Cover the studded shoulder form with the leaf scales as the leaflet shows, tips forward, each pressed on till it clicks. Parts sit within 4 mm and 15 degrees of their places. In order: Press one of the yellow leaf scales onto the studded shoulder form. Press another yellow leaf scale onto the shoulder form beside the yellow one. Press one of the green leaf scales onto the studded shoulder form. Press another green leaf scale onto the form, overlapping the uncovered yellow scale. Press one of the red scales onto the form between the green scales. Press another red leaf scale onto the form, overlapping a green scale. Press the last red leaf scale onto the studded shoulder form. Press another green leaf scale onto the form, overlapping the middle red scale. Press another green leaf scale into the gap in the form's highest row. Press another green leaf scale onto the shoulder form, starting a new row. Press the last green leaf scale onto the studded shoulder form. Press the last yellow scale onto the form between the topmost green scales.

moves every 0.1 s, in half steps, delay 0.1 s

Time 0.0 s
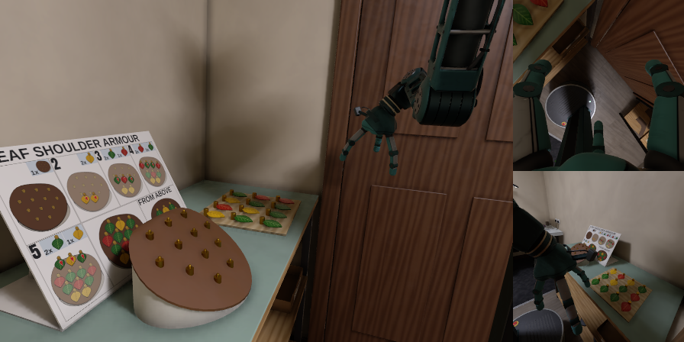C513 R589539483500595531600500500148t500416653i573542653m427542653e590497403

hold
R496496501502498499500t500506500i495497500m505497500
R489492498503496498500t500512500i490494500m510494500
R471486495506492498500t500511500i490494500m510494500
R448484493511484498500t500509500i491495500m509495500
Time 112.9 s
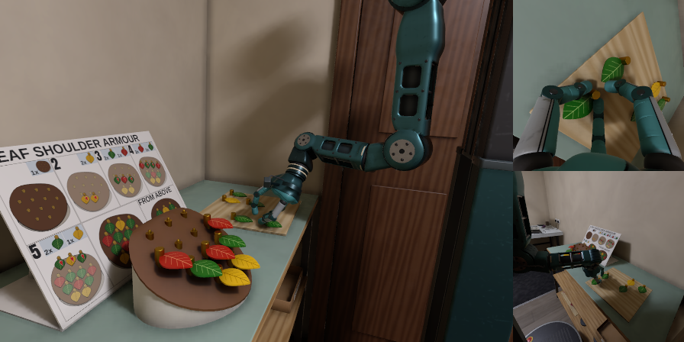C513 R507582464444581520491471595022t500481652i516509652m482510652e588524427

Rt500504500i496498500m504498500
Rt500504500i496497500m504498500
Rt500499500i496497500m499500500
Ri495497500
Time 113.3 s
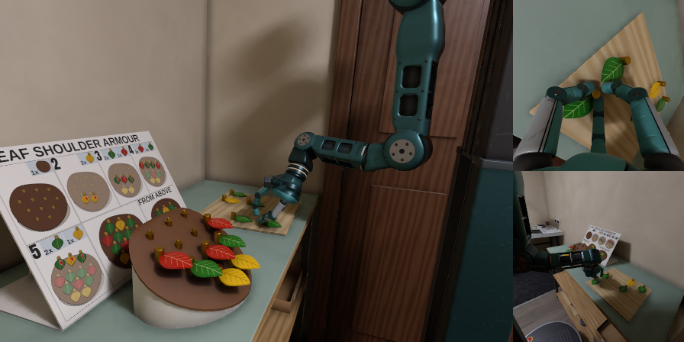C513 R508582464444581520491471595014t500484653i511507653m485509653e588524427

Ri495497500
Ri495497500
Rt500503499i497498498m504498499
Rt500508497i491495494m510494495
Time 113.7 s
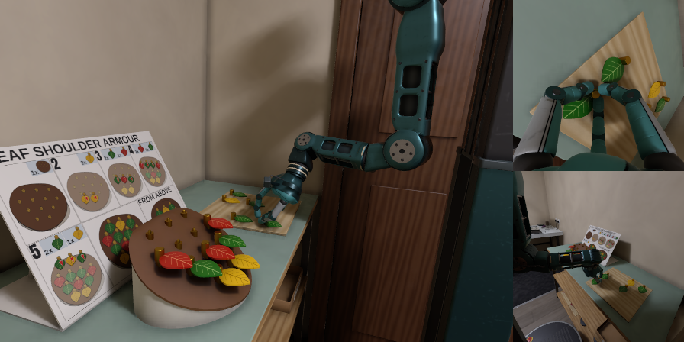C513 R508582464444581520491471595011t500484652i506504652m485509652e588524427

hold
Rt500508496i490495493m511494494
Rt500510495i488493492m514492493
R500490500
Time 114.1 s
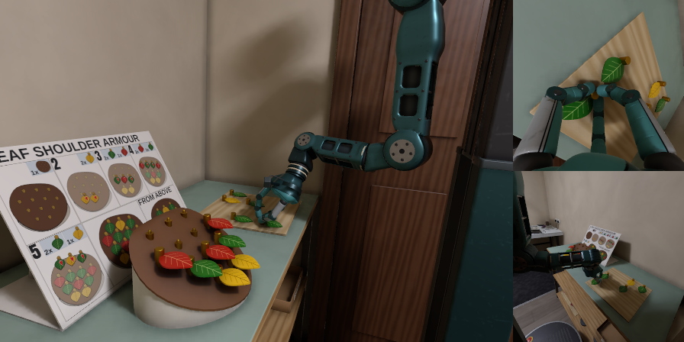C513 R508582464444581520491471595008t500485652i505503651m486508652e588524427

R499478498i489494493
R495460489
R488446476
R477440453
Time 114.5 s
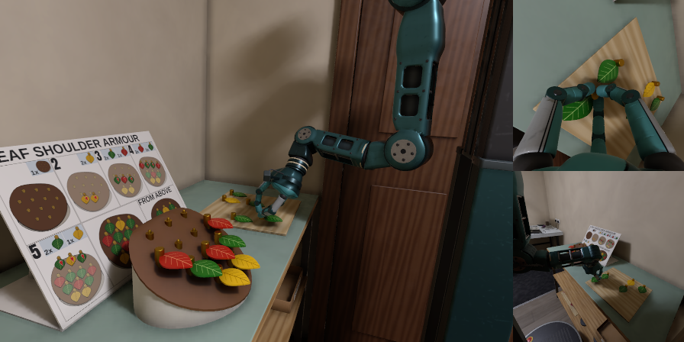C513 R506573461444581520491471595007t500485652i504503651m486508652e589523427

R466440431501500502500
R458446415501498502500t500511495m514492492
R455452407502498503500t500512494i487493491m516490490
R454458405t500514493i486492490m518489489
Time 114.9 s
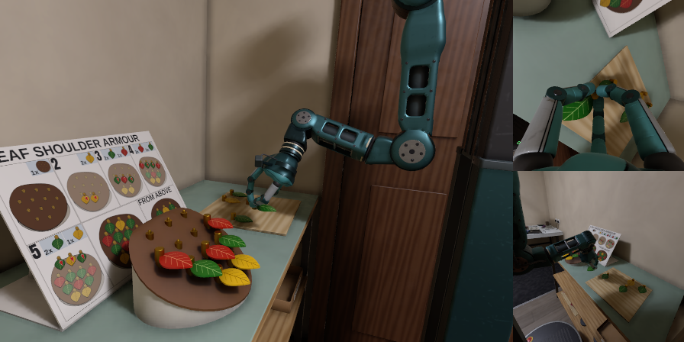C513 R497562443444580521491469595007t500485652i504502651m486508652e591523429

R453462404499498503500t500514492i485491489m519489488
R452466402498498504500
R452468402
R453470401499498503500t500512494i488493492m517490490
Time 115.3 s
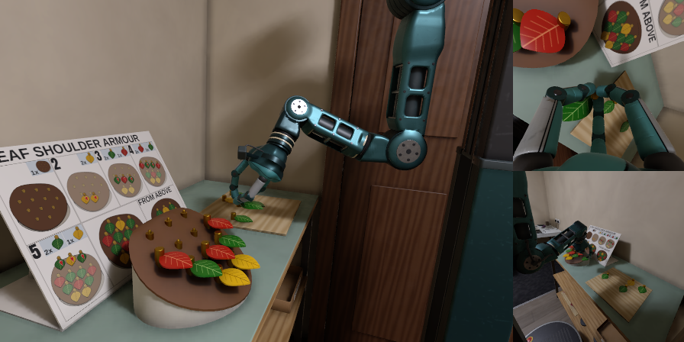C513 R488555423442579521491469595007t500486651i504502651m486508652e584524432

R452470402501498504500t500513494i487492491m518489489
R450474401t500514493i486492490m519489488
R450476401499498503500t500512494i489494493m517490490
R452478399499498503500t500510495i491495494m515491491
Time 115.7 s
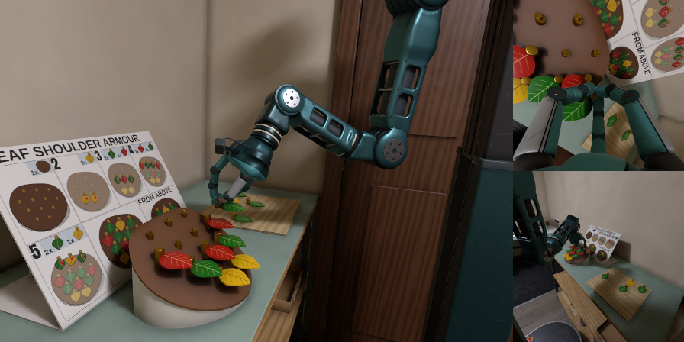C513 R479550405440577521491468594007t500486651i504502651m486508652e571523428

R453482401t500512494i489494493m517490490
R456490409501498502500t500511495i491495494m515491491
R462500421501498502500
R471512440t500512494i489494493m517490490
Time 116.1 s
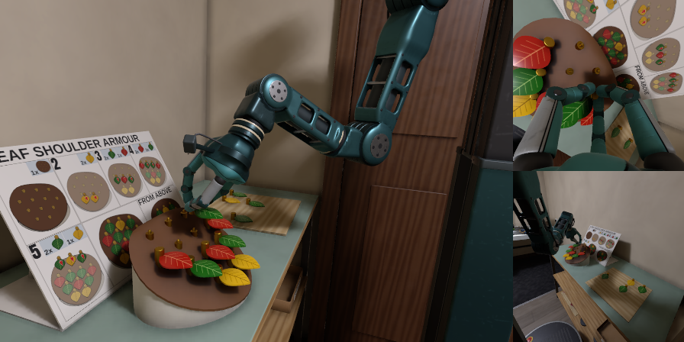C513 R470548386439576521491467594007t500485652i504502651m486508652e559520419

R480520460499500503500t500514492i487493491m519489488
R489522481t500515492i486492491
R498520494t500510495i492496495m514492492
R502512499
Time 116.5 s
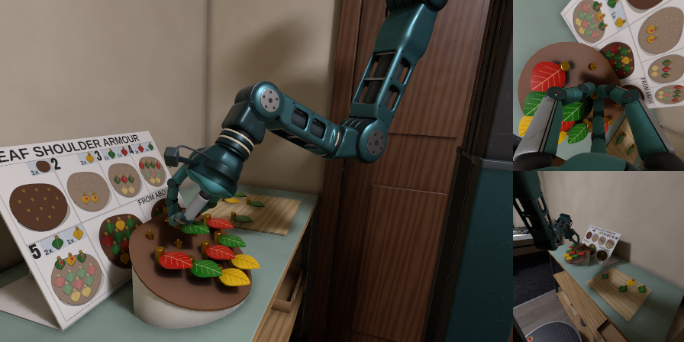C513 R467552381438576522492466594007t500486651i504502651m486508652e557518417

R501506502
hold
hold
hold
R500510500501504497500
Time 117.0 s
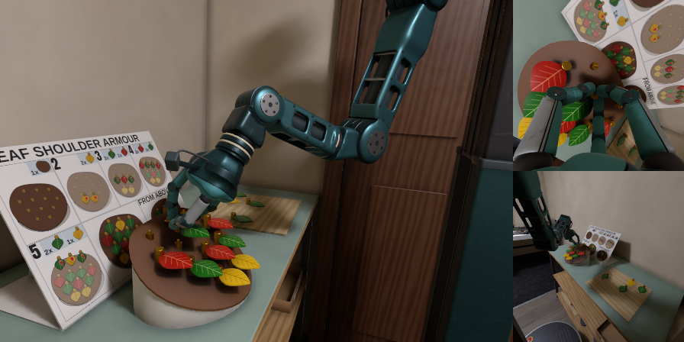C513 R467553381438576521491467594007t500485651i504503651m486508652e557519417

R497520499499506496500
R497522499
R497518499499502498500
R500516500
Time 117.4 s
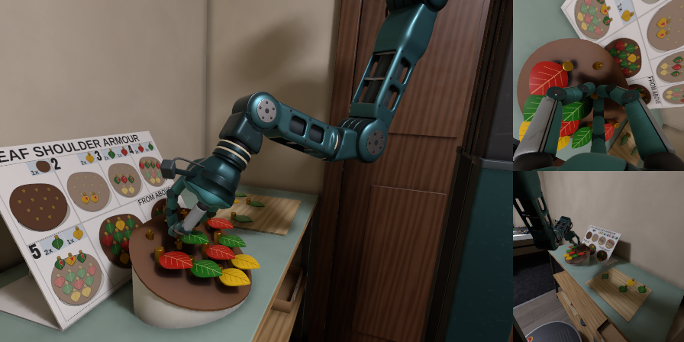C513 R466557381441577523493467594007t500485651i504503651m486508652e556518417

R500514500i493496496
R501518502
R501524502
R504534502t500512494i490495494m516490490
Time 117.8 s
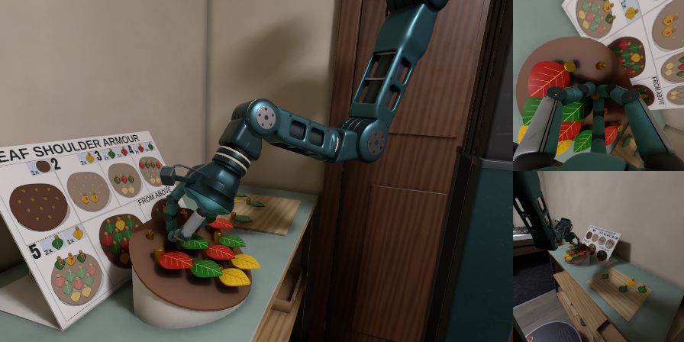C513 R466559381439576522494468594007t500486651i505503651m486508651e557518417

R505542504t500513493i488493492m518489488
R505542504t500513493i483490487
R504538502m518489489
R502526503
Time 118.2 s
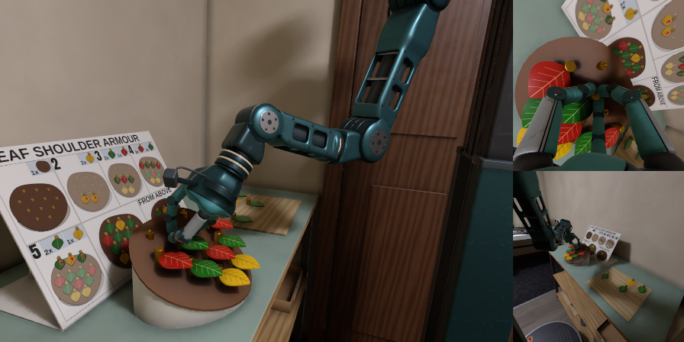C513 R466560381438575522494468595007t500486650i505503650m486508650e557518417

R501512502
R501502502
R501496502
R501494502
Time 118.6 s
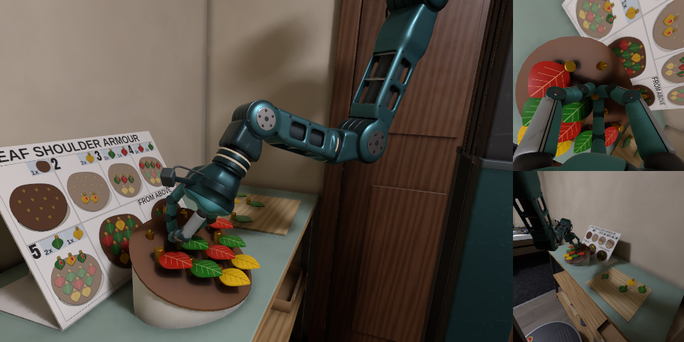C513 R466559381441577523493467594006t500486651i504502650m486508651e556519417

hold
Rt500514493i485491490m519489489
hold
Rt500511495i489494493m514491492
R503500501t500504498i496498497m505497497
Rt500499500i501500500m499500500
Ri501501500m499501500
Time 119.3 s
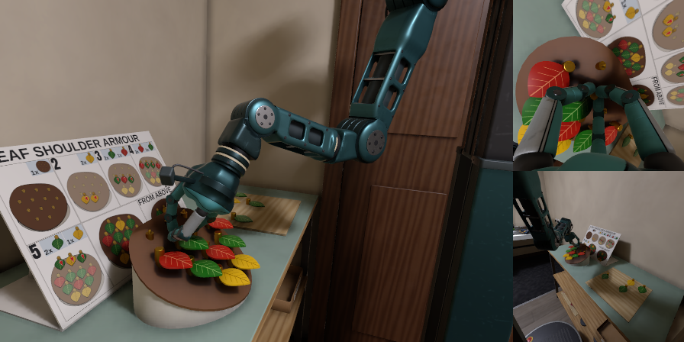C513 R466559381441577523493467594007t500485651i504502650m485508651e556518417

R500498500t500499500i502501500m499501500
R500490500t500498499i502501499m498501499
R501478502t500494500i507504500m495503500
R502464510t500487500i517510501m490506500
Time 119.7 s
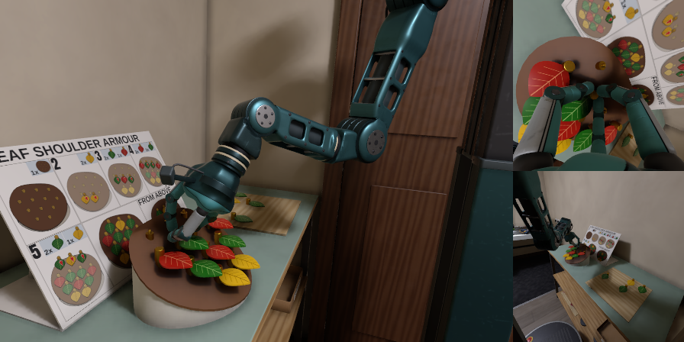C513 R467557381441577523493467594015t500481651i507504650m483510651e556518417

R504460524t500489501i518510502m491505501
R510466549t500494501i513508502m495503501
R516480572500498500500
R521494593499498498500i503502501
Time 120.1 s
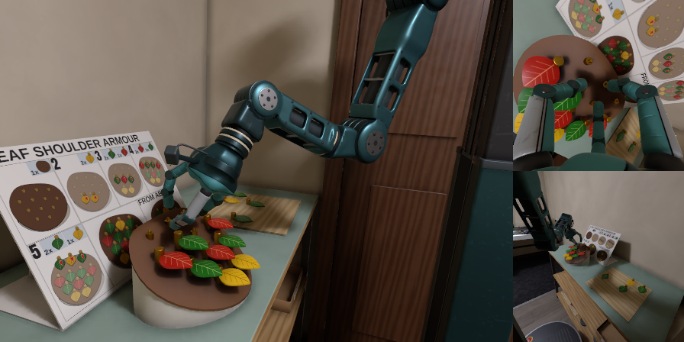C513 R468551388441577522493468594040t500471652i523513652m475515652e559520420

R523504606499498498500
R523512611501498497500
R525518609502498499500
R524520608500498500500
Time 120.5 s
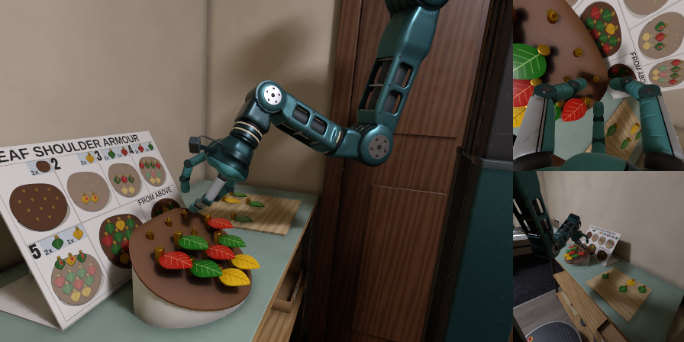C513 R473552412441578520491468594042t500471653i525514652m474515652e567522429

R524524608499498498500
R521524607501498497500
R523528606501498497500
R523530606
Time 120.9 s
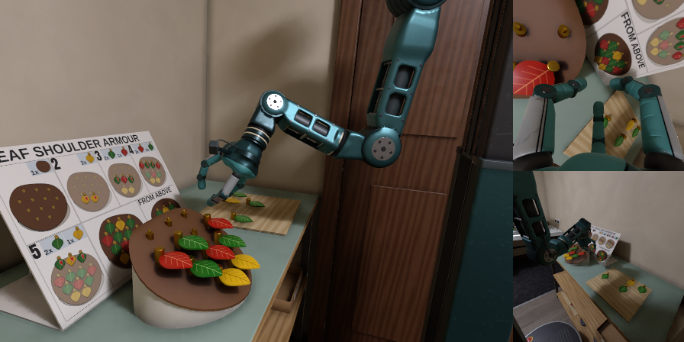C513 R478557434442579518488469594042t500471653i525515652m474515652e573523433

R523532606500498500500
R521534604502498499500
R523538603501498497500
R520542596501498497500
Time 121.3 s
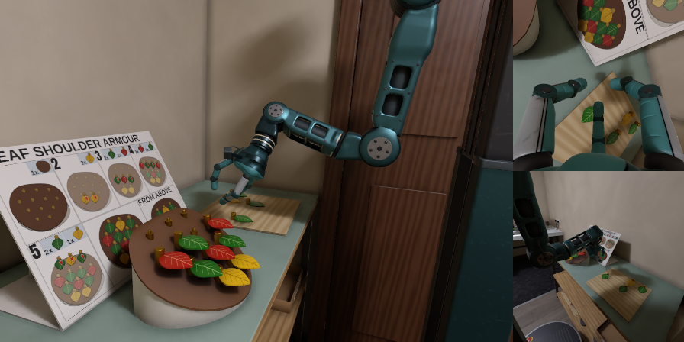C513 R483564455442580517486470594042t500471653i525515652m474515652e573523436

R517544583
R513546561
R510542542502500499500
R505534521
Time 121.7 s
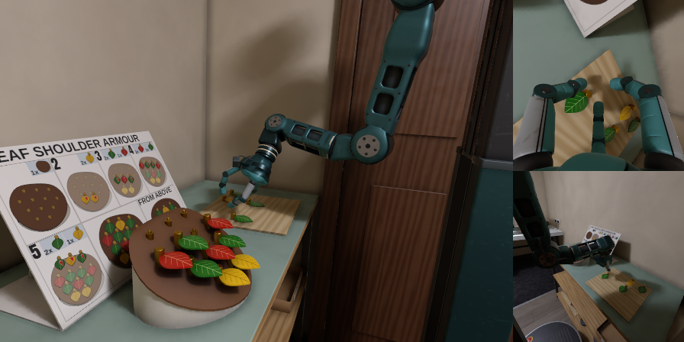C513 R486572468442580516485470594042t500471653i525515652m474515652e571523439

R501524509
R500512500500500500500
hold
hold
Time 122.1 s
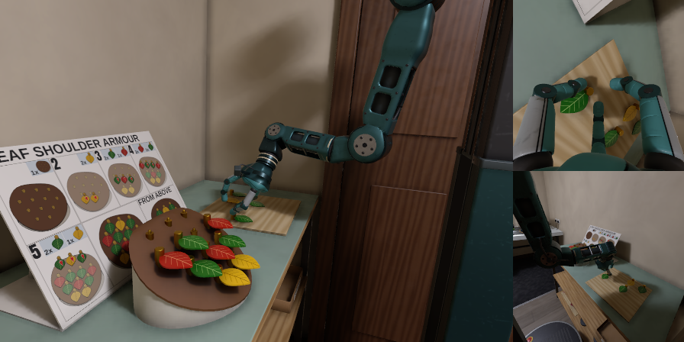C513 R486577470442580516485470594042t500471653i525515652m474515652e571523440

R500500500
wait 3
R500506500t500505500i496498500m504498500
R500514500
R502520499t500505500i496498500m504498500
R502524499t500505500i496498500m504498500
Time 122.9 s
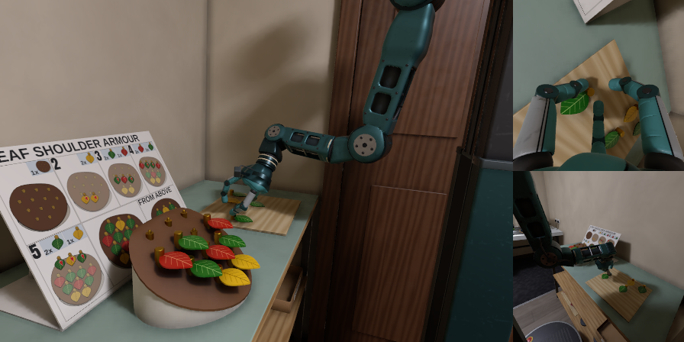C513 R486579470442580516485470594033t500476653i522513652m478513652e571523440

R502520499t500505500i496498500m504498500
R500514500t500505500i496498500m504498500
Rt500505500i496498500m504497500
Rt500505500i496498500m504497500
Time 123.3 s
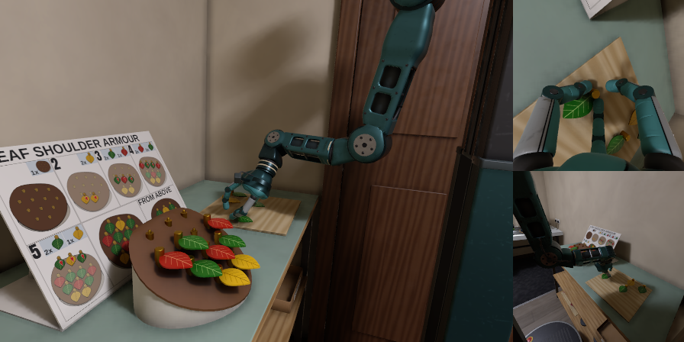C513 R486582470442580516485470594024t500481653i518510652m482511652e571523440

Rt500505500i496497500m504497500
Rt500505500i496497500m505497500
Rt500500499i496497500m500500499
Rt500499499i495497500m500500499
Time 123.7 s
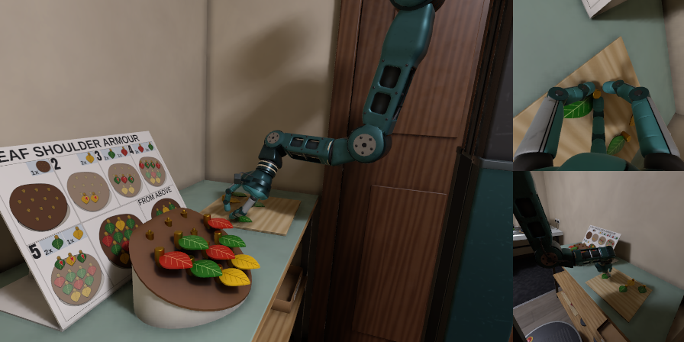C513 R486582470442580516485470594015t500485653i513507653m484509653e571523440

Ri495497500
Ri495497500
Ri495497500
Ri499499499m501499499
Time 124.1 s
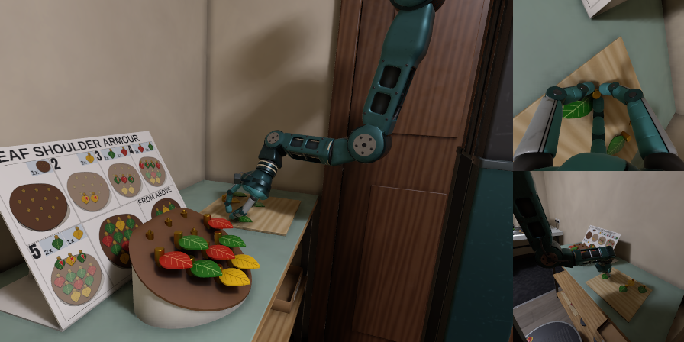C513 R486582470442580516485470594013t500484652i508504653m484509653e571523440

Rt500506497i492496495m508495496
Rt500511495i488493491m514492493
Rt500511495i487492491m514492493
Rm514492493
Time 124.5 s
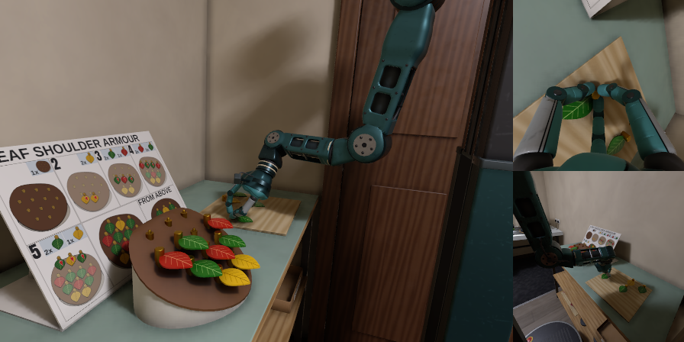C513 R486582470442580516485470594008t500486652i505503651m485508652e571523440

Rt500510495m514492492
R500490500t500511495i488493492m515491492
R499478498
R498460490i487493491m516491491
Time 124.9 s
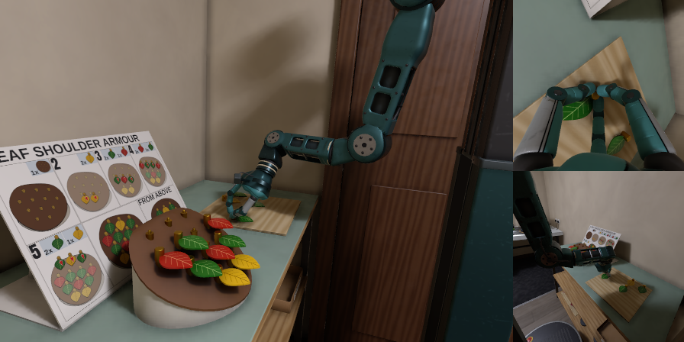C513 R486580470442580516485470594008t500486652i505503651m485508652e571523440

R496446476t500512494
R491436452i487492491
R487436429501502502500m517490490
R483442412i486492491
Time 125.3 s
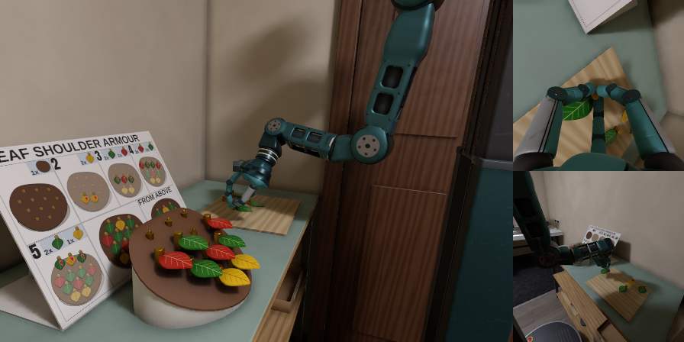C513 R485570463442580517485470594008t500486652i505503651m485508652e573523437

R481450403501500504500t500514492i485491489m519489488
R479454400501500504500
R481458399
R480462397499500503500m520489488
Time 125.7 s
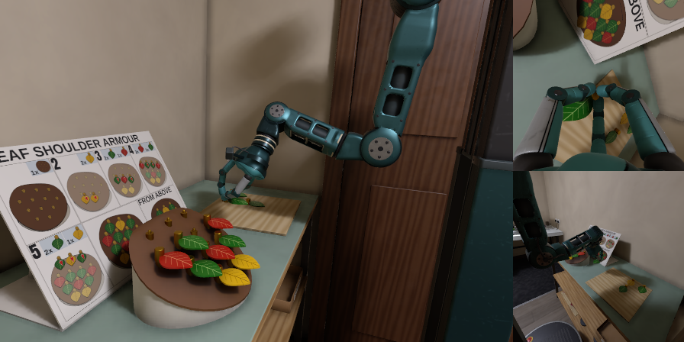C513 R481559443441578518487468594007t500486651i505503651m486508652e575523433

R480464397501500504500
R480468394
R480470394499500503500
R479474393499500503500
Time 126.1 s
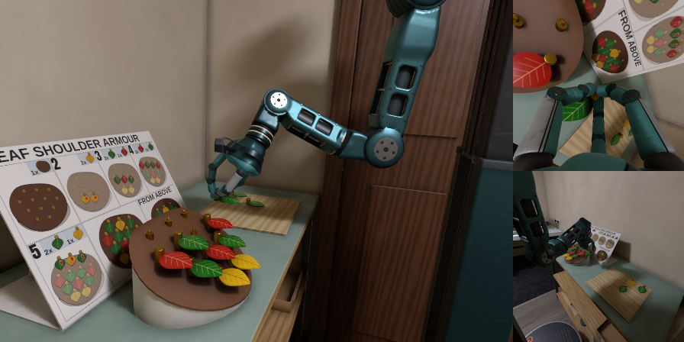C513 R476551419439577519488467594007t500486651i505503651m486508652e571523431

R480480397499500503500
R481488406499500503500
R485496418499500503500
R489510439
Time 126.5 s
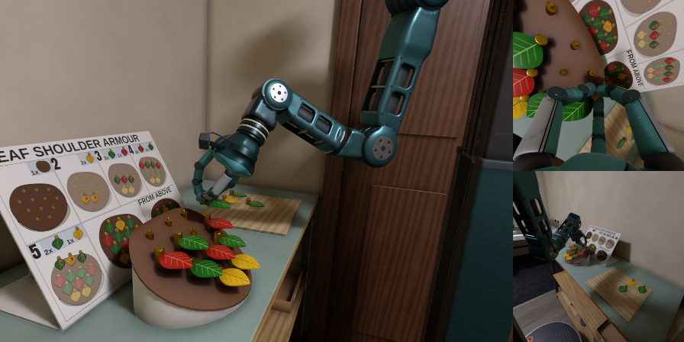C513 R472549400438576520489467594007t500486651i505503651m486508652e565522425

R493522461t500514493i486492491
R497526482
R498520494
R500512500501500502500
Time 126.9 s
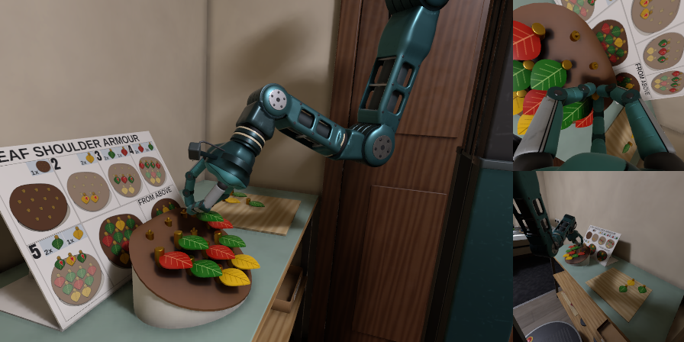C513 R471552394438576520489467594007t500486651i505503651m486508652e564521424

hold
R500500500500500500500
hold
hold
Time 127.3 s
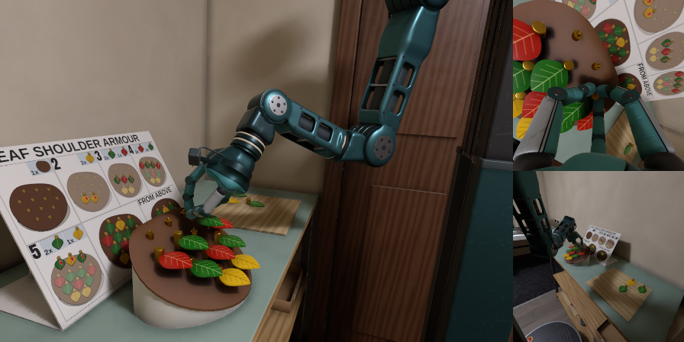C513 R471553394437575520490467594007t500486651i505503651m486508652e564522424

R501500502
hold
hold
R497510499501504497500
R496520501503508493500
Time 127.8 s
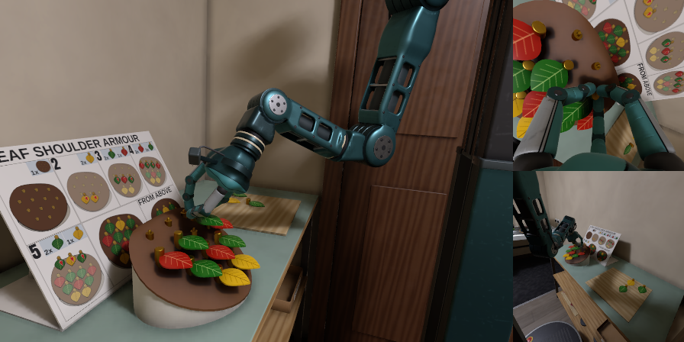C513 R471554395438576521490466594007t500486651i505503651m486508652e564521424

R497522499
R499518498501502497500
R500516500
R500514500t500515492i486493491m520488487
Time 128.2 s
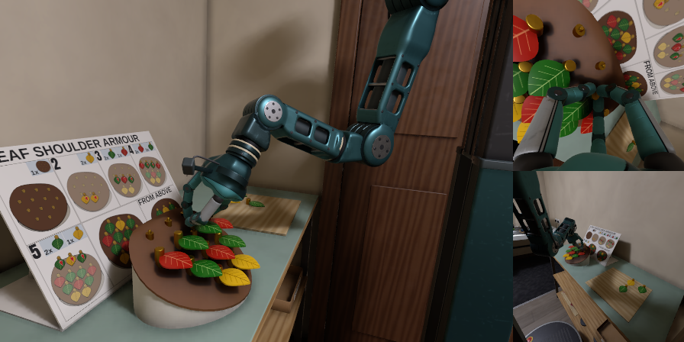C513 R471558394441577523492466594007t500486651i505503651m486508652e563521423

R501518502
R504524502
R504532502
R504540502
